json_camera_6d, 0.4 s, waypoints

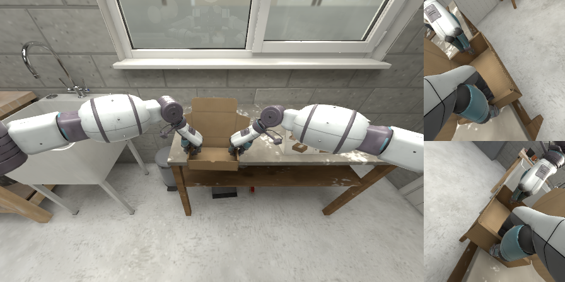R 135 61 732, 5 62 78, -100 3 4, 0, tips 22 60 152, 23 83 153, 9 56 78. L -117 53 728, -31 60 74, -95 -20 -24, 0, tips 21 -57 152, 23 -82 153, 9 -55 79. Base. Head 0 43. Camera 1362, 0 -73 -68
{"right": {"position": [0.135, 0.061, 0.732], "rotation": [-0.002, 0.781, -0.625, -0.999, 0.029, 0.040], "gripper": 0.000, "thumb": [0.022, 0.060, 0.152], "index": [0.023, 0.083, 0.153], "middle": [0.009, 0.056, 0.078]}, "left": {"position": [-0.117, 0.053, 0.728], "rotation": [-0.003, 0.777, -0.629, -0.951, -0.196, -0.237], "gripper": 0.000, "thumb": [0.021, -0.057, 0.152], "index": [0.023, -0.082, 0.153], "middle": [0.009, -0.055, 0.079]}, "base": [0.000, 0.000, 0.000], "head": [0.001, 0.751]}

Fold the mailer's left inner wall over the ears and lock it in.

{"right": {"position": [0.135, 0.070, 0.740], "rotation": [0.001, 0.774, -0.633, -0.999, 0.035, 0.041], "gripper": 0.000, "thumb": [0.025, 0.089, 0.137], "index": [0.026, 0.063, 0.147], "middle": [0.009, 0.056, 0.080]}, "left": {"position": [-0.118, 0.053, 0.733], "rotation": [-0.036, 0.772, -0.635, -0.991, -0.111, -0.078], "gripper": 0.000, "thumb": [0.025, -0.086, 0.138], "index": [0.026, -0.067, 0.149], "middle": [0.009, -0.055, 0.079]}, "base": [0.000, 0.000, 0.000], "head": [0.000, 0.751]}
